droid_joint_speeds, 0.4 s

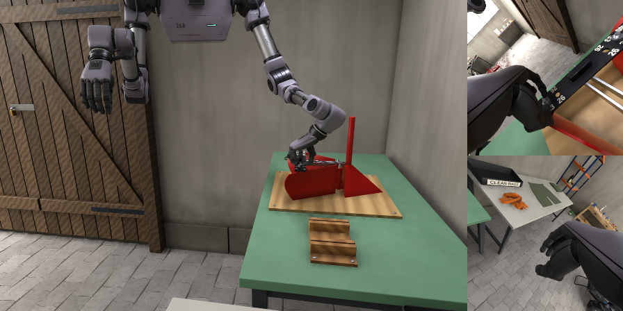R joints 8 5 124 4 -94 3, 474 -290 395, 0 0 -100, 100 0 0, 27, tips 15 26 125, 22 68 126, 5 68 125, -13 68 121, -33 69 109. L joints 11 18 69 48 -104 -125, 357 342 128, 0 0 -100, 51 86 0, 7, tips 16 -31 108, 22 -60 110, 5 -45 62, -12 -43 56, -28 -40 51. Torso joints 732. Base. Camera 1425 -64 516, -95 14 -29, 15 99 -3

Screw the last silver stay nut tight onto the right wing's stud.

[0.00, 0.00, 0.00, 0.00, 0.00, 0.00, 0.71, 0.000, 0.000, 0.000, 0.000, 0.000, 0.000, 0.000, 0.000, 0.000, 0.000, 0.000, 0.000, 0.000, 0.000, 0.000, 0.00, 0.00, 0.00, 0.00, 0.00, 0.00, 0.85, -0.003, 0.008, 0.000, 0.001, -0.012, 0.000, 0.000, 0.005, 0.024, 0.000, 0.003, 0.018, 0.001, 0.005, 0.015, 0.000, 0.000, 0.000, 0.000]
